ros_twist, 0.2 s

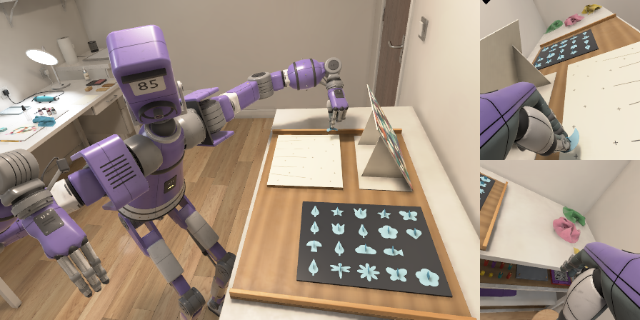R 316 -367 1117, 0 0 -100, 100 0 0, 96, tips 15 -12 123, 21 106 124, 4 106 125, -13 107 122. L 317 604 962, -4 -16 -99, -78 62 -7, 0, tips 15 -41 125, 17 -52 126, 6 -44 65, -10 -42 58. Camera 849 -427 1587, -61 57 -55, 74 66 -13

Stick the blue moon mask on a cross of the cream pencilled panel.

right_twist: {linear: {x: 0.000, y: 0.000, z: 0.000}, angular: {x: 0.00, y: 0.00, z: 0.00}}
right_gripper: {position: 0.096}
right_thumb: {thumb_x: 0.000, thumb_y: 0.000, thumb_z: 0.000}
right_index: {index_x: 0.000, index_y: 0.000, index_z: 0.000}
right_middle: {middle_x: 0.000, middle_y: 0.000, middle_z: 0.000}
right_ring: {ring_x: 0.000, ring_y: 0.000, ring_z: 0.000}
left_twist: {linear: {x: 0.005, y: 0.008, z: -0.120}, angular: {x: 0.00, y: 0.00, z: 0.00}}
left_gripper: {position: 0.000}
left_thumb: {thumb_x: 0.000, thumb_y: 0.000, thumb_z: 0.000}
left_index: {index_x: 0.000, index_y: 0.000, index_z: 0.000}
left_middle: {middle_x: 0.000, middle_y: 0.000, middle_z: 0.000}
left_ring: {ring_x: 0.000, ring_y: 0.000, ring_z: 0.000}
